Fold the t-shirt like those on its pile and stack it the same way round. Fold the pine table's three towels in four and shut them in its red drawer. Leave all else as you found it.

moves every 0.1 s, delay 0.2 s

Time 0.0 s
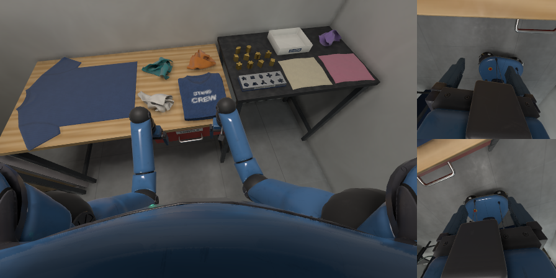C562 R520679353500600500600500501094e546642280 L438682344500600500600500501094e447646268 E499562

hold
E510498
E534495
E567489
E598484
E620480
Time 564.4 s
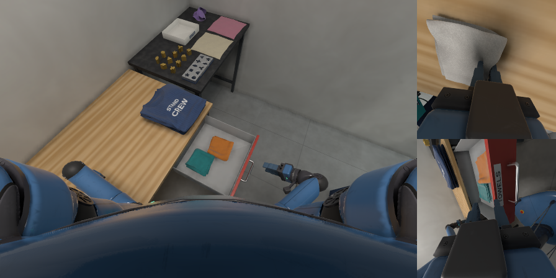C562 R577700316431555546549583474034e553647247 L368706289493599487542515590017e440647255 E500563

L500478504504500499500
L500479504504501499500
L500479505505501500500
L501479508505500500500
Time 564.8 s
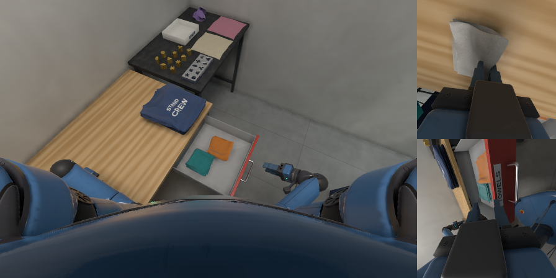C562 R577701316431555546549583474034e553647247 L368696291494600494542508590016e440647255 E500563

L503480509504501500500
L503481511504501500500
L504481514504501500500
L505481516504501500500
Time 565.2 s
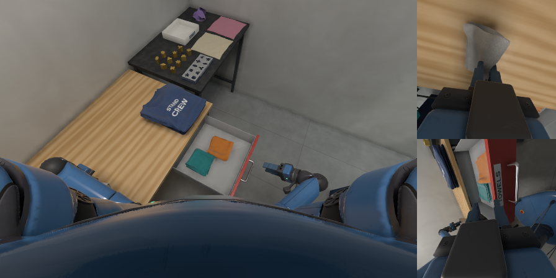C562 R577701316431555546549583474034e553647247 L369687295494600501544502590016e439647255 E500563

L506482517505501500500
L507483518505501500500
L507484519504501501500
L507485519504501501500
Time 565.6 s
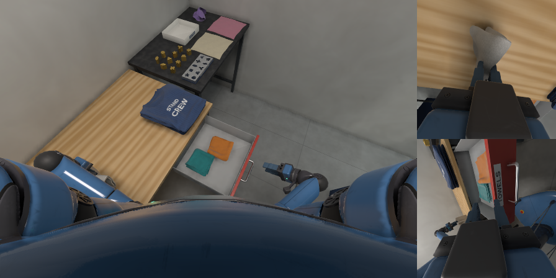C562 R577701316431555546549583474034e553647247 L371678302494599508545495589016e438647257 E500563

L507487517504501500500
L505491513503500500500
L503494509502500500500
L501497504
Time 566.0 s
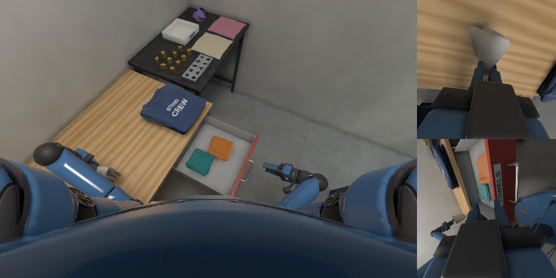C562 R577701316431555546549583474034e553647247 L374672310493599514546490588016e437646258 E500563

L500499501
hold
hold
hold
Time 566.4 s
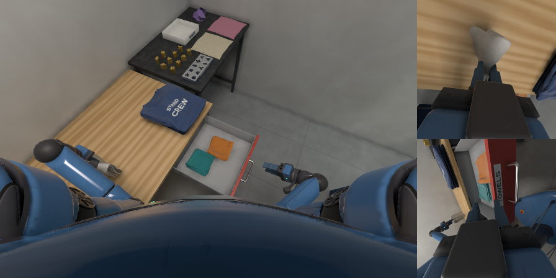C562 R577701316431555546549583474034e553647247 L375671312493599515546490588016e437646259 E500563

hold
hold
hold
hold
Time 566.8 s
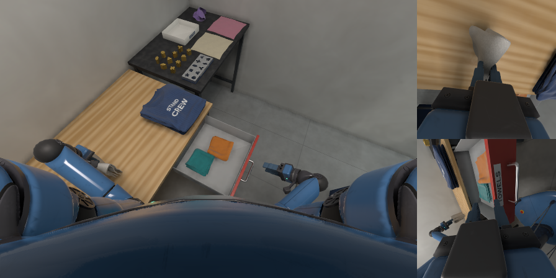C562 R577701316431555546549583474034e553647247 L374671312493599515546490588016e437646259 E500563

hold
hold
hold
hold
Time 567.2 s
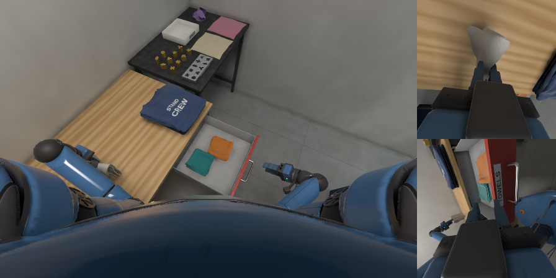C562 R577701316431555546549583474034e553647247 L374671311493599515546490588016e437646259 E500563

hold
hold
hold
hold
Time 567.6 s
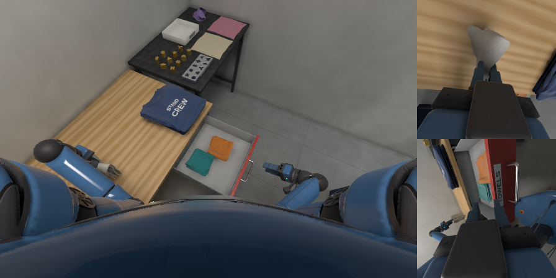C562 R577701316431555546549583474034e553647247 L375671311493599515546490588016e437646259 E500563

hold
hold
hold
hold
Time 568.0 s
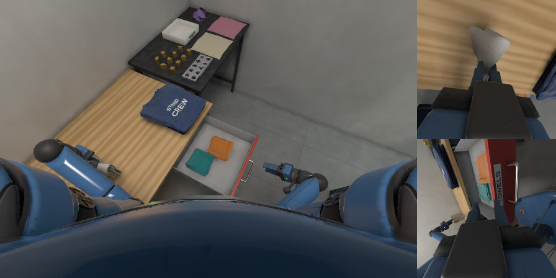C562 R577701316431555546549583474034e553647247 L374671311493599515546490588016e437646259 E500563

hold
hold
hold
hold
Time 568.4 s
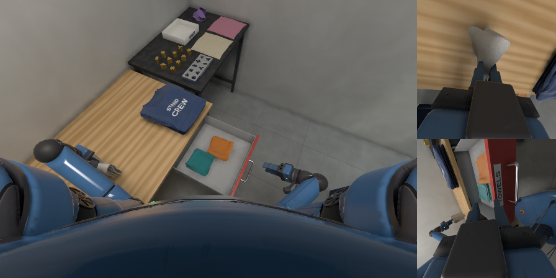C562 R577701316431555546549583474034e553647247 L374671311493599515546490588016e437646259 E500563

hold
hold
hold
hold
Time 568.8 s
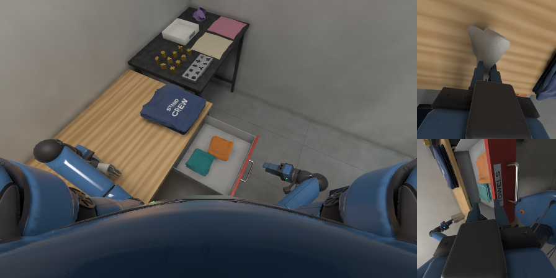C562 R577701316431555546549583474034e553647247 L374671311493599515546490588016e437646259 E500563

hold
hold
hold
hold
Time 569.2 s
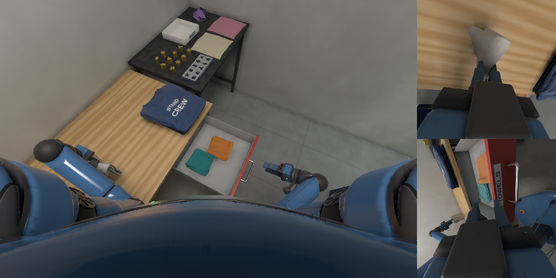C562 R577701316431555546549583474034e553647247 L374671311493599515546490588016e437646259 E500563

L505499504
L510499509
L516498514501500499500
L522497518502500499500
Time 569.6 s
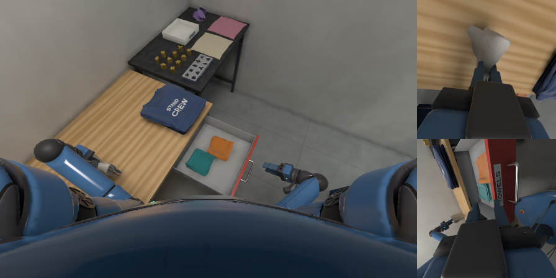C562 R577701316431555546549583474034e553647247 L376671313493599515546490588016e438646259 E500563

L527497521502500499500
L530498523502500499500
L532497522502500499500
L532497520502501499500
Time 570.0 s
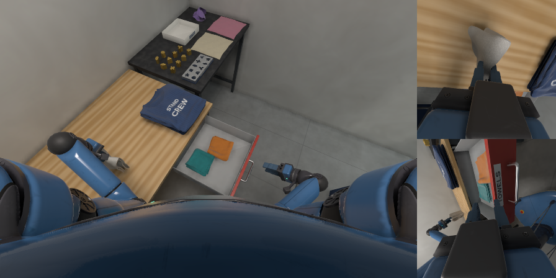C562 R577701316431555546549583474034e553647247 L386670321494598517546487588016e440647259 E500563

L532498518502500499500
L532498517502500499500
L533498515503500499500
L533499513
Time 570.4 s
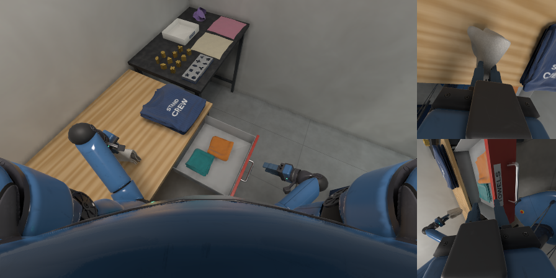C562 R577701316431555546549583474034e553647247 L401669330495598520546485588016e444647258 E500563

L532499510502501498500
L532499508
L533500507501500497500
L535500506501500497500
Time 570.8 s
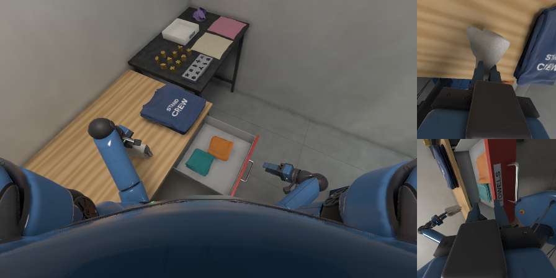C562 R577701316431555546549583474034e553647247 L415669335496597523546481587016e446647256 E500563

L536500505500501497500
L538500504500501497500
L539500503500500497500
L539500501500500496500
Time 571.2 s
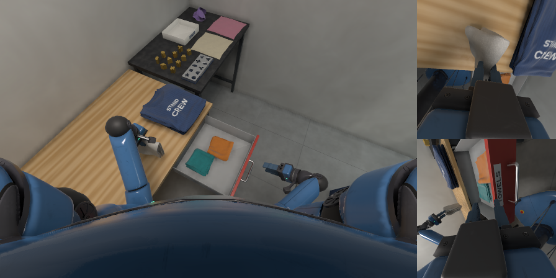C562 R577701316431555546549583474034e553647247 L431669338500597523546479587016e448647254 E500563

L539500499500501496500
L539501498501501497500
L539501496501500497500
L538501493500500497500
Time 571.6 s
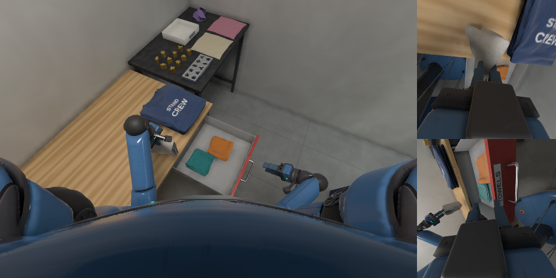C562 R577701316431555546549583474034e553647247 L449669338505597523545477586016e449648252 E500563

L536501491500501497500
L535501489500501496500
L533501486
L531501485
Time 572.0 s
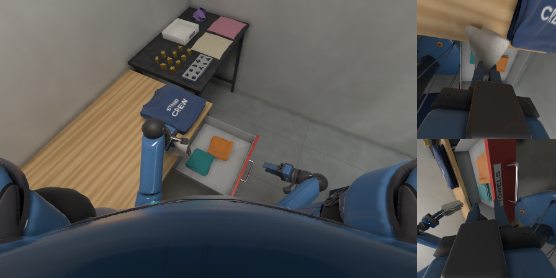C562 R577701316431555546549583474034e553647247 L466670335508597524544475586016e449648249 E500563

L531502484499500499500
L532503484499500498500
L532504484
L532504484
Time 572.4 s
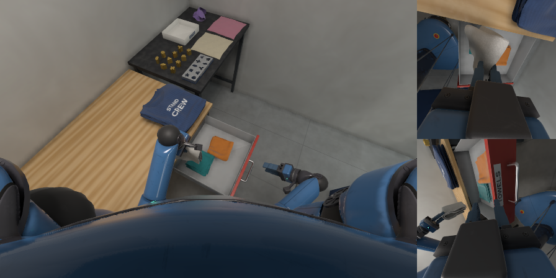C562 R577701316431555546549583474034e553647247 L480671328510597524544474586016e448647246 E500563

L532505483
L532506483499501499500
L532506483
L532506483
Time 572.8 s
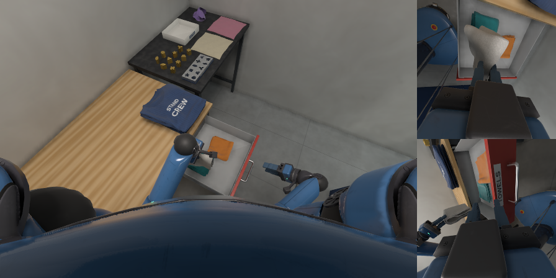C562 R577701316431555546549583474034e553647247 L495673320511597523544474586016e447647246 E500563

L532506482499500498500
L531506482
L529506484
L525506486
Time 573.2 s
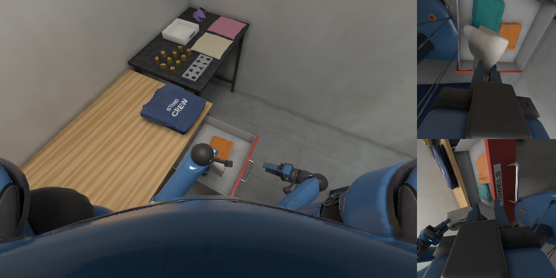C562 R577701316431555546549583474034e553647247 L509676313512597523544474586016e448648248 E500563

L519504489
L513502493
L506501496
hold
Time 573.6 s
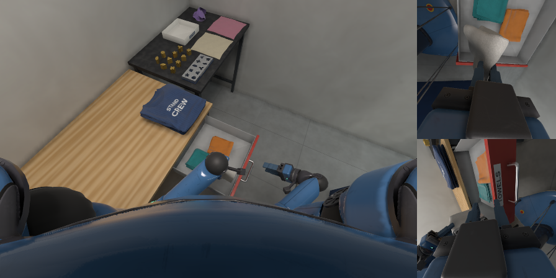C562 R577701316431555546549583474034e553647247 L519678307513597523544474586016e450648250 E500563

hold
hold
hold
L500500500
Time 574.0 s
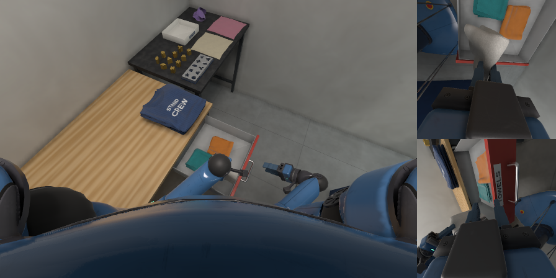C562 R577701316431555546549583474034e553647247 L520679306513597522544474586016e450648250 E500563

hold
hold
hold
hold
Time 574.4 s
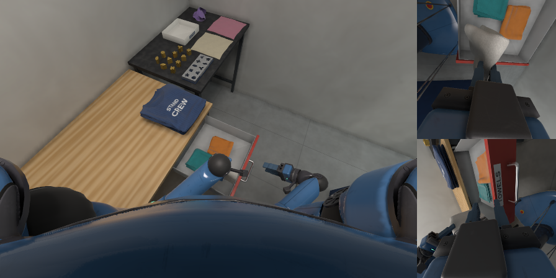C562 R577701316431555546549583474034e553647247 L520679306513597522544474586016e450648250 E500563

hold
hold
hold
hold
hold
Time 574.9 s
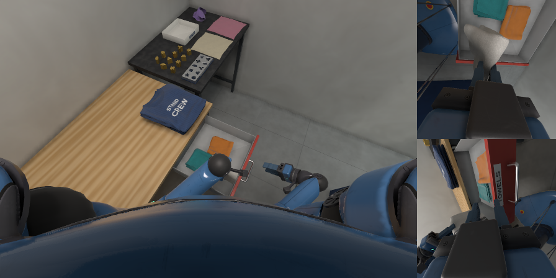C562 R577701316431555546549583474034e553647247 L520679306513597522544474586016e450648250 E500563

hold
hold
hold
hold
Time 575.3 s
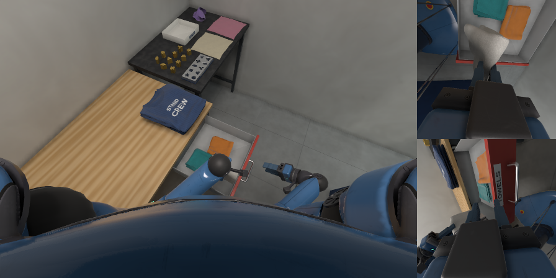C562 R577701316431555546549583474034e553647247 L520679306513597522544474586016e450648250 E500563

hold
hold
L499501500
L498502500499500500500
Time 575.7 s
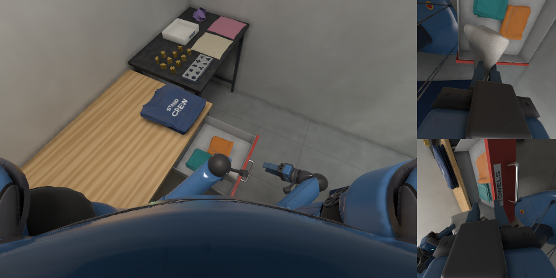C562 R577701316431555546549583474034e553647247 L520679306513597522544474586016e450648250 E500563

L496503500498500501500
L495504501498500502500
L495505501
L495505500499500502500
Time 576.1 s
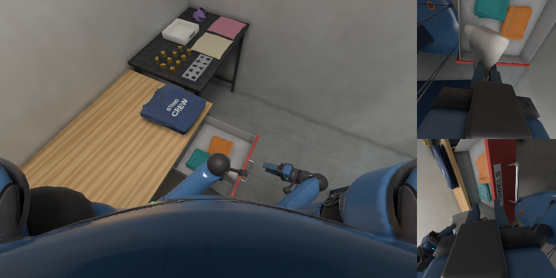C562 R577701316431555546549583474034e553647247 L518680307512597520544477587016e450648250 E500563

L496503500498500502500
L498502500
L499501500
hold
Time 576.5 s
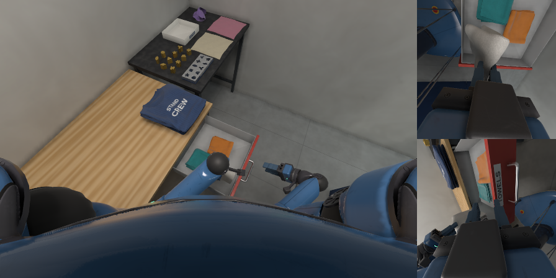C562 R577701316431555546549583474034e553647247 L517682307510598518544479587016e450648250 E500563

hold
hold
hold
hold
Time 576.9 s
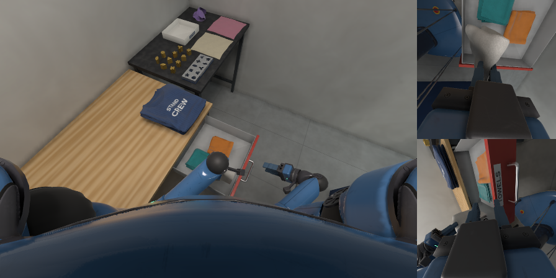C562 R577701316431555546549583474034e553647247 L516682307510598518544479587016e450648250 E500563

R500502500 L500502500
R500507500e499507500 L500507500e500507500
R500514500e499516499 L500514500e500516500
R500521500e499521500 L499521500e500521500
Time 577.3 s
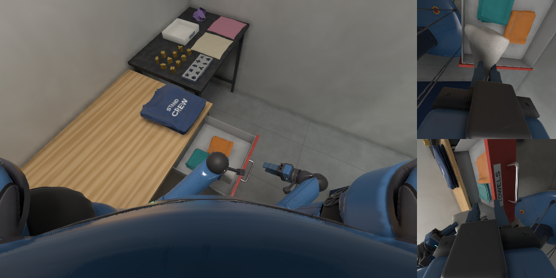C562 R577701316431555546549583474034e553648247 L517683307510598518544479587016e450648250 E500563

R500525500e501521500 L500525500e499521499
R500524500e501520500 L500524500e499520499
R500521500e500520500 L500520500e500520500
R500520500e499520500 L500520499e500520500
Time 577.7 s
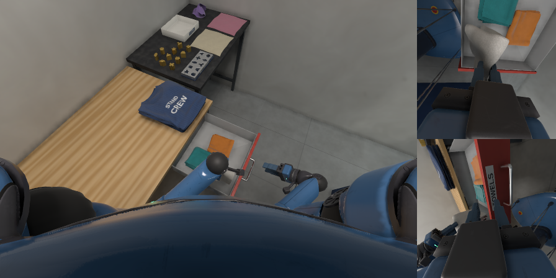C562 R577702316430555546549583474034e554649247 L516684307510598518544479587016e449649250 E500563

R500519500e499520500 L500520499e500520500
R500518499e499520499 L500518500e500520500
R500519499e499520500 L500518500e500520500
R500518500e499520499 L500517500e501520501
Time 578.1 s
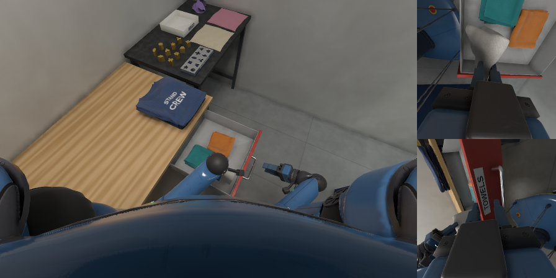C562 R577702316431555546549583474034e554649247 L516684307510598518544479587016e449649250 E500563

R500511500e498518499 L500512500e502518501
R500504500
hold
R500500500
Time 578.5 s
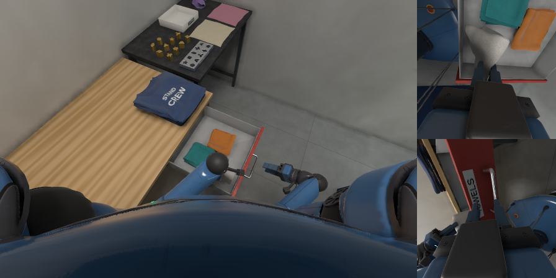C562 R577700316431555546549583474034e553647247 L516682307510598518544479587016e450648250 E500563

hold
hold
hold
hold
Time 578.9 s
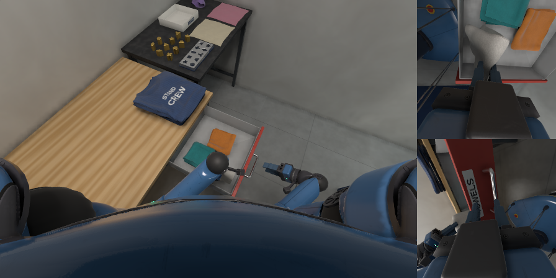C562 R577701316431555546549583474034e553647247 L516682307510598518544479587016e450648250 E500563

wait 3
L499502496498500501500
L498506493497500502500
L498509491495500503500
L498512490492500504500
L500513495491500504500
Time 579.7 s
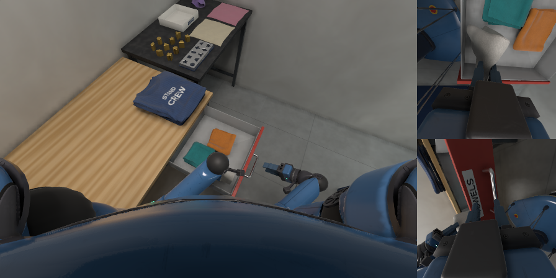C562 R577701316431555546549583474034e553647247 L516684305508599515545483588016e450648250 E500563

L503515501490500504500
L506515508490500504500
L508514513490500504500
L508512514491500503500
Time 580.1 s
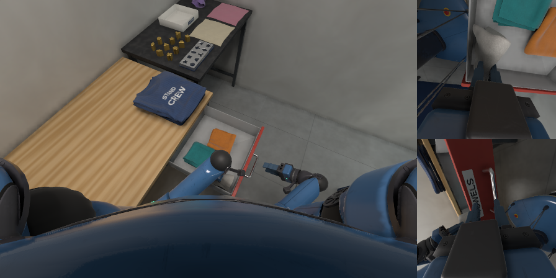C562 R577701316431555546549583474034e553647247 L517691304501600501545499589016e456647255 E500563

L507512513493500502500
L507512513494500501500
L507511513494500501500
L506510512494500502500
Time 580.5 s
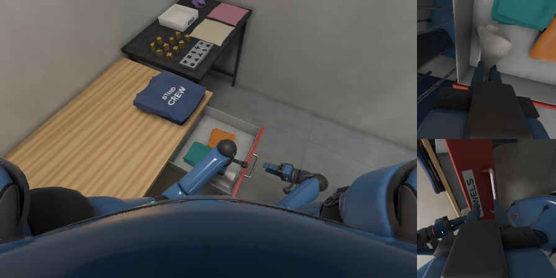C562 R577701316431555546549583474034e553647247 L520697310497599487545513588016e464645264 E500563

L506508511495501501500
L505506509496500501500
L503504506
L501501502499500500500
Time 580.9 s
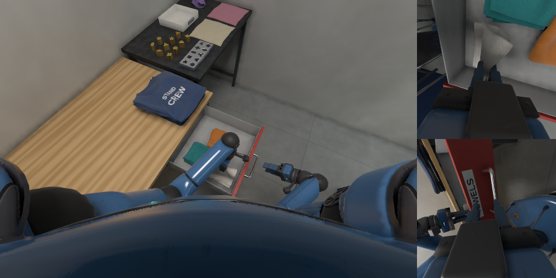C562 R577701316431555546549583474034e553647247 L523701315495598479545521587016e470642271 E500563

hold
L500500500
hold
hold
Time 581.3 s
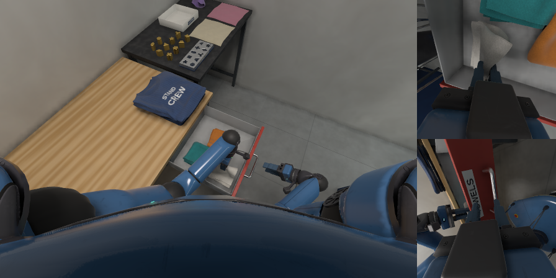C562 R577701316431555546549583474034e553647247 L523702316494597478545523587016e471642272 E500563

L501502502
L502504505499500500500
L504507507
L505509509498500499500
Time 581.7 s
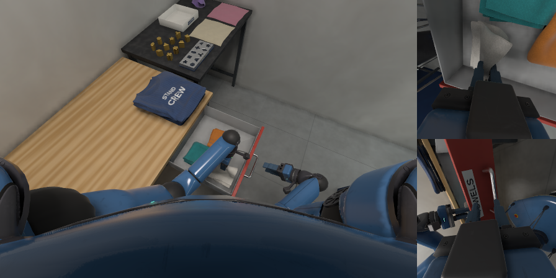C562 R577701316431555546549583474034e553647247 L524702316494597477545523586016e472642273 E500563

L506511511498500499500
L506514512498500500500
L506515512498500500500
L505515511498500499500
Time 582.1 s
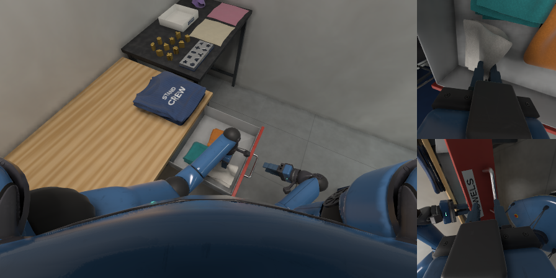C562 R577701316431555546549583474034e553647247 L526707321495597474545525586016e476638279 E500563

L505516510
L505517509500500498500
L504516508
L503514506501499499500
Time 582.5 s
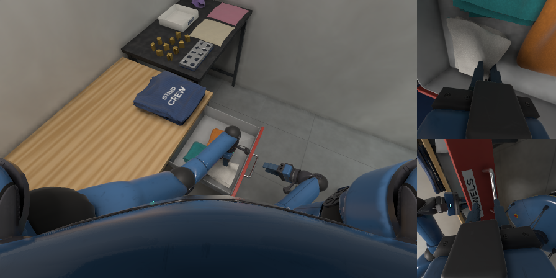C562 R577701316431555546549583474034e553647247 L528715325495596472545527585016e481634286 E500563

L502510505501499499500
L502507503
L501504501
hold
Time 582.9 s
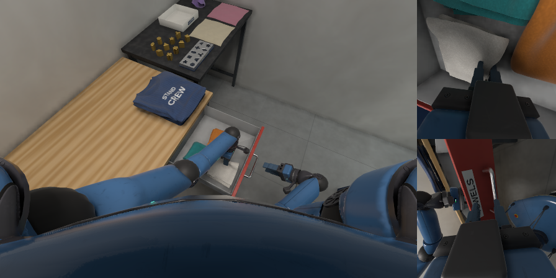C562 R577701316431555546549583474034e553647247 L529720328497596472545526585016e484630290 E500563

hold
L500501500500500500515
L500500500500500500518
hold
hold
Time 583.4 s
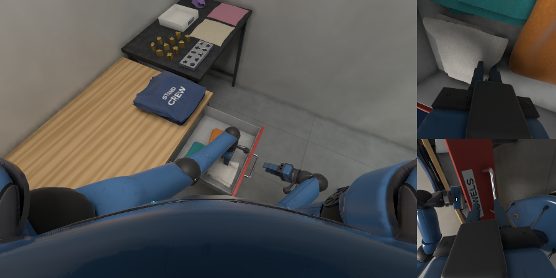C562 R577701316431555546549583474034e553647247 L530720329497596472545526585016e484630290 E500563

hold
hold
L500499499
hold
